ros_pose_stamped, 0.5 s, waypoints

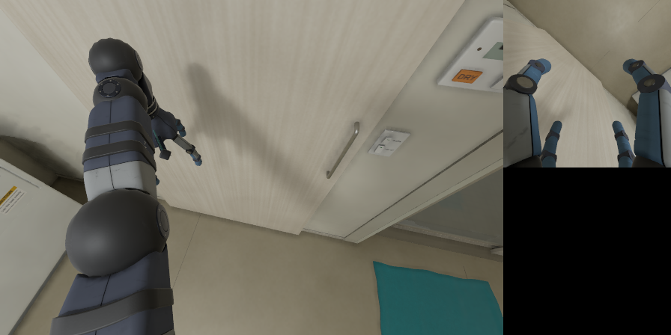R 535 297 1067, 2 1 -100, 3 100 1, 142, tips 0 -79 147, 79 0 147, 0 79 147, -79 0 147. Base. Camera 268 16 1506, 53 12 -84, 22 -98 0
pose: {position: {x: 0.5354, y: 0.2970, z: 1.0666}, orientation: {x: 0.017, y: 1.000, z: 0.006, w: 0.010}}
gripper: {position: 0.1416}
thumb: {thumb_x: 0.0000, thumb_y: -0.0790, thumb_z: 0.1469}
index: {index_x: 0.0787, index_y: 0.0000, index_z: 0.1471}
middle: {middle_x: 0.0000, middle_y: 0.0787, middle_z: 0.1471}
ring: {ring_x: -0.0786, ring_y: 0.0000, ring_z: 0.1471}
base: {forward: 0.0000, left: 0.0000, turn_left: 0.000}

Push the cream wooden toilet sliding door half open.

pose: {position: {x: 0.5687, y: 0.2348, z: 1.0404}, orientation: {x: 0.090, y: 0.992, z: 0.041, w: 0.079}}
gripper: {position: 0.1101}
thumb: {thumb_x: 0.0000, thumb_y: -0.0654, thumb_z: 0.1470}
index: {index_x: 0.0580, index_y: 0.0000, index_z: 0.1470}
middle: {middle_x: 0.0000, middle_y: 0.0580, middle_z: 0.1470}
ring: {ring_x: -0.0580, ring_y: 0.0000, ring_z: 0.1470}
